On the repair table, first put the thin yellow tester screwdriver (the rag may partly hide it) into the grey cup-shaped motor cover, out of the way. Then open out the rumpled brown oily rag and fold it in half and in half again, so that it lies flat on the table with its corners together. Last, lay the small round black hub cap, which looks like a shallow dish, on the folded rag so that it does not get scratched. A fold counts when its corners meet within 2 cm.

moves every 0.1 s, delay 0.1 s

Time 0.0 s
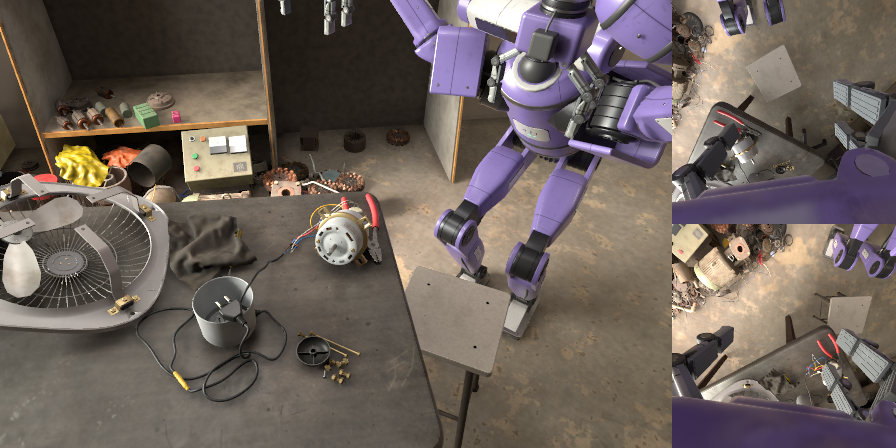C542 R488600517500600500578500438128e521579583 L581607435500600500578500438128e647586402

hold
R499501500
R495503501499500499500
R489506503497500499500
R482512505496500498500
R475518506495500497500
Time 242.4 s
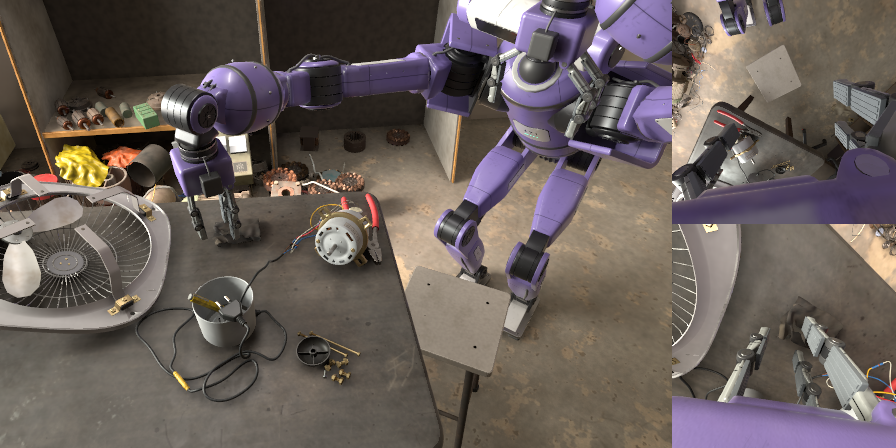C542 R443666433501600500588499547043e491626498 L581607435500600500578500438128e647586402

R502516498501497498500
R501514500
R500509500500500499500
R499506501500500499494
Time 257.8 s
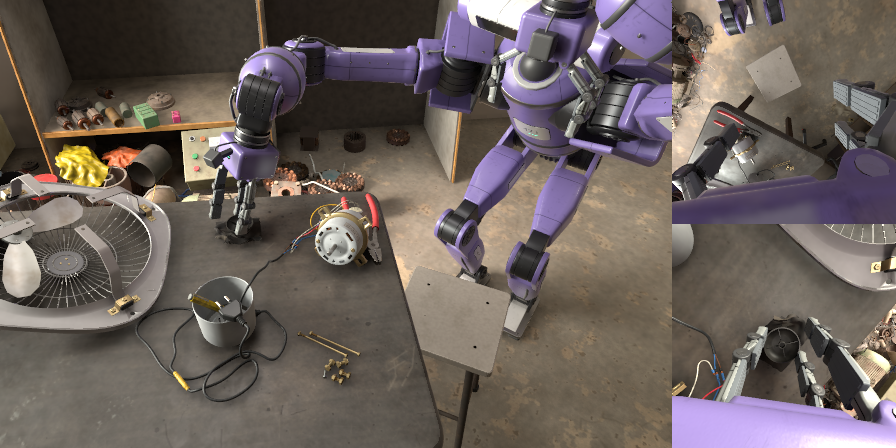C542 R450667441473595482444500583050e482629532 L581607435500600500578500438128e647586402

hold
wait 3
R500501499
hold
R500501500500500500522e500496502
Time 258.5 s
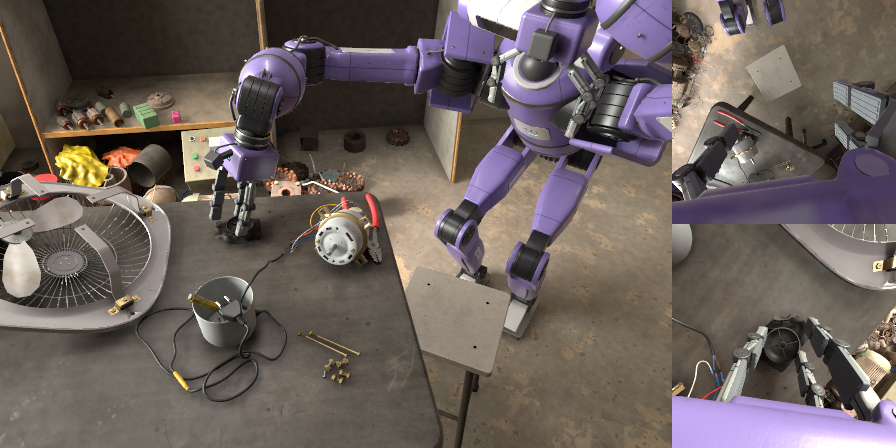C542 R450668441473595482444500583050e482630532 L581607435500600500578500438128e647586402

hold
hold
hold
hold
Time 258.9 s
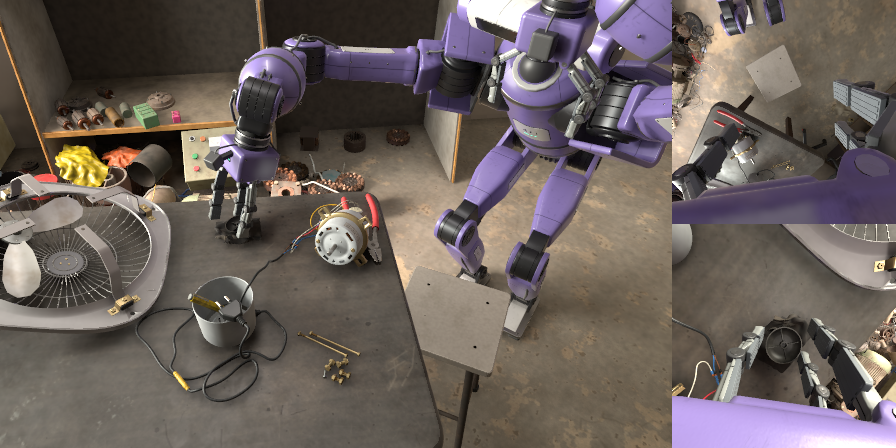C542 R450668441473595482444500583067e482629533 L581607435500600500578500438128e647586402

hold
hold
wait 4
R500498500
R500495500
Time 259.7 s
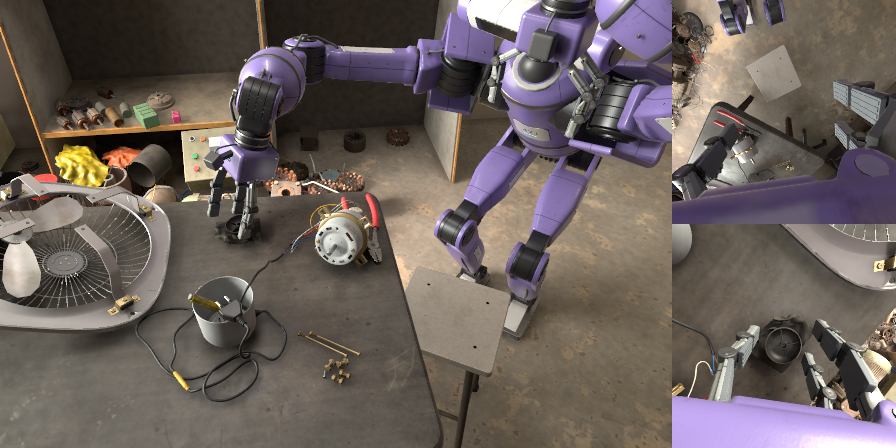C542 R450668441473595482444500583072e482629533 L581607435500600500578500438128e647586402

R501488500
R501482500
R504475500
R507468501
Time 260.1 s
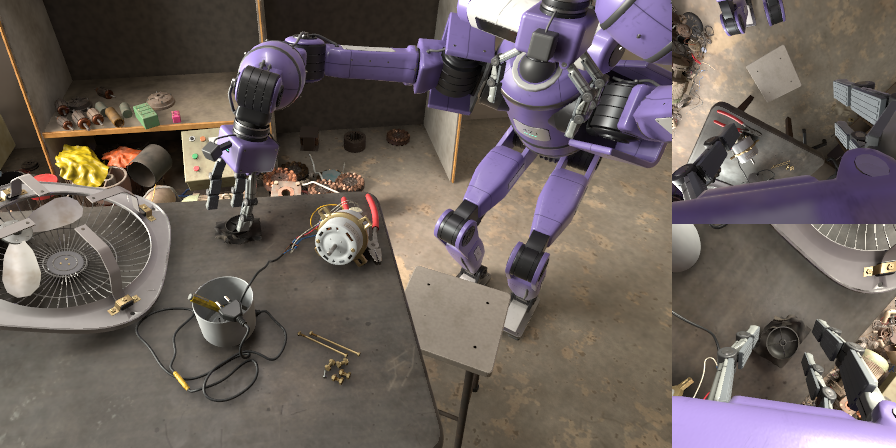C542 R451662441473595482444500583072e482627532 L581607435500600500578500438128e647586402

R509461501
R511458501
R512461501
R510467501
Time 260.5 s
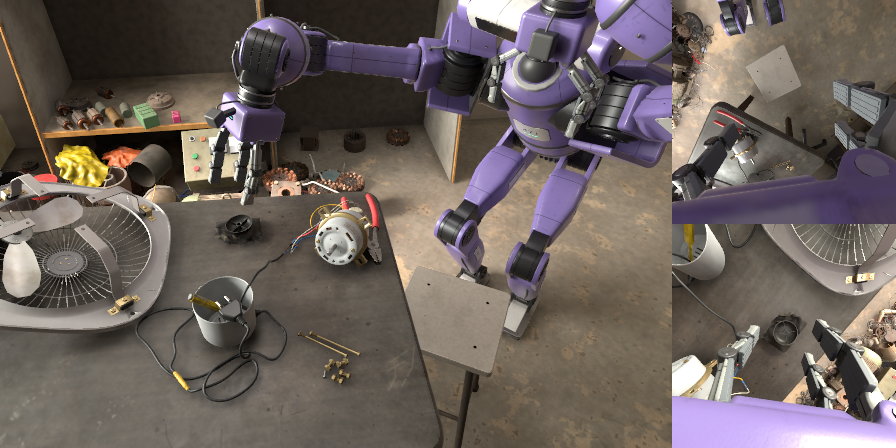C542 R455645441473595482444500583072e483622529 L581607435500600500578500438128e647586402

R507476501
R504485500
R502493500
hold
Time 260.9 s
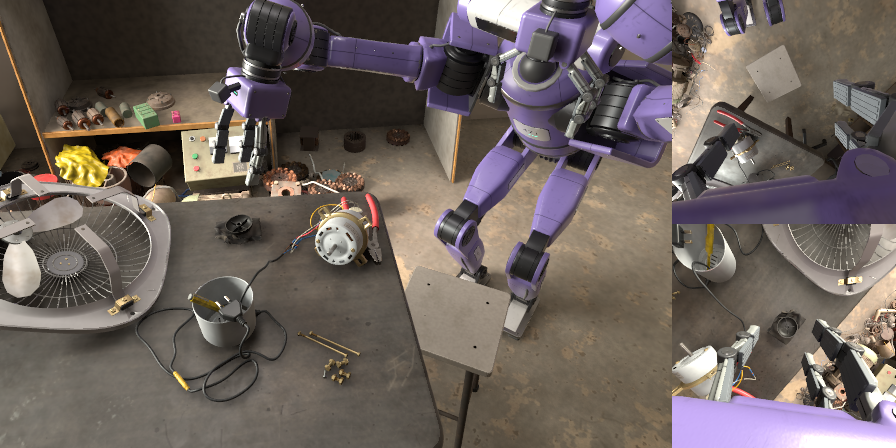C542 R458636442473595482444500583072e484618526 L581607435500600500578500438128e647586402

hold
hold
hold
hold
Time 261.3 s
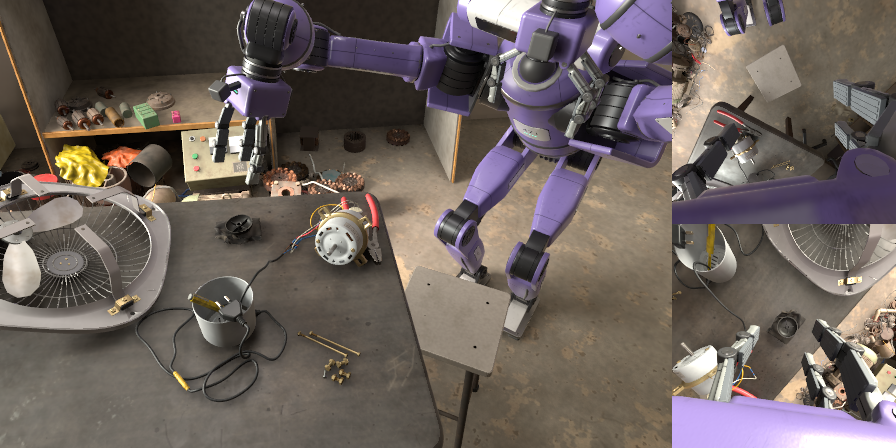C542 R458636442473595482444500583072e484618526 L581607435500600500578500438128e647586402

hold
hold
hold
hold
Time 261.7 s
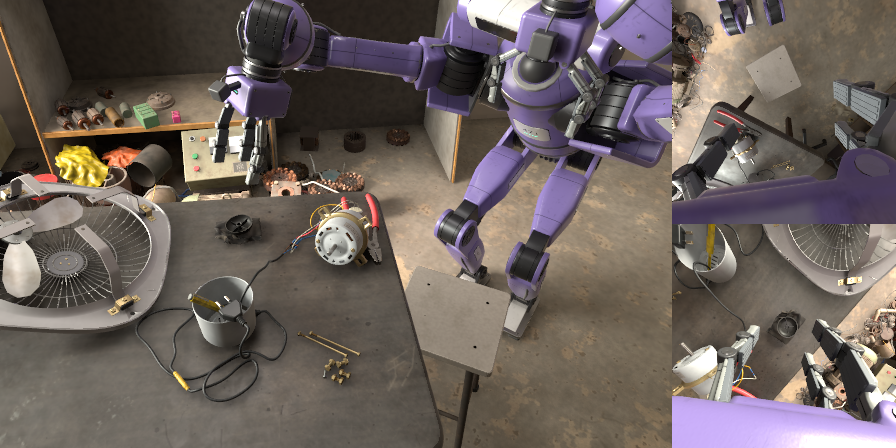C542 R458636442473595482444500583072e484618526 L581607435500600500578500438128e647586402

done
